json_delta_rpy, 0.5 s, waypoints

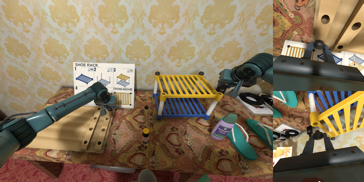R 605 -392 255, 62 -18 -77, 29 96 0, 30. L 593 212 60, 37 0 -93, 3 100 1, 32. Base. Camera 116 7 563, 79 6 -60, 8 -100 0

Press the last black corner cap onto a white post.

{"right": {"position": {"x": -0.5, "y": 0.3, "z": -7.3}, "grip": 0.00}, "left": {"position": {"x": -0.8, "y": -74.1, "z": 87.1}, "rotation": {"roll": -0.4, "pitch": -0.1, "yaw": -7.5}, "grip": 0.00}, "base": {"forward": 0.0, "left": -0.2, "turn_left": 0.0}}
